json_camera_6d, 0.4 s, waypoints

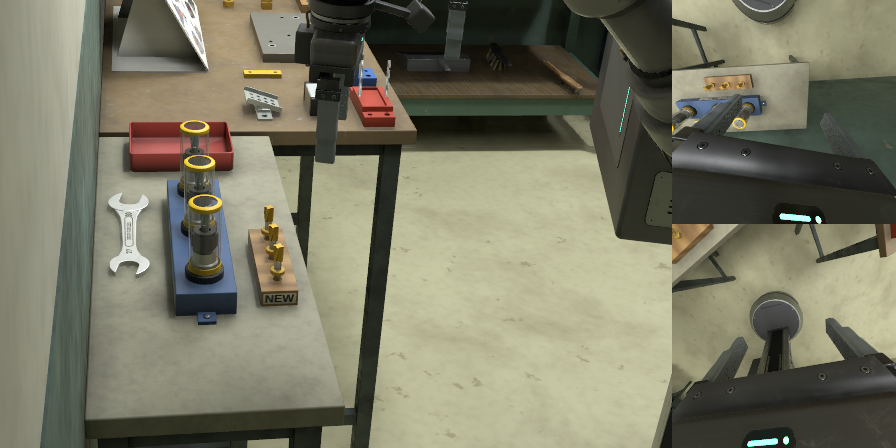R 171 -272 1551, -7 88 48, 12 -47 88, 110. L -4 -105 1180, -7 87 48, -12 47 -87, 110. Base. Camera 786, 7 -87 -48
{"right": {"position": [0.171, -0.272, 1.551], "rotation": [-0.990, -0.119, 0.068, 0.117, -0.469, 0.876], "gripper": 0.110}, "left": {"position": [-0.004, -0.105, 1.180], "rotation": [0.991, 0.117, -0.068, -0.116, 0.470, -0.875], "gripper": 0.110}, "base": [0.000, 0.000, 0.000]}

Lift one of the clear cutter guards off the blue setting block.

{"right": {"position": [0.171, -0.272, 1.552], "rotation": [-0.991, -0.119, 0.069, 0.117, -0.469, 0.876], "gripper": 0.110}, "left": {"position": [-0.004, -0.105, 1.180], "rotation": [0.991, 0.117, -0.068, -0.116, 0.470, -0.875], "gripper": 0.110}, "base": [0.097, -0.001, -0.025]}
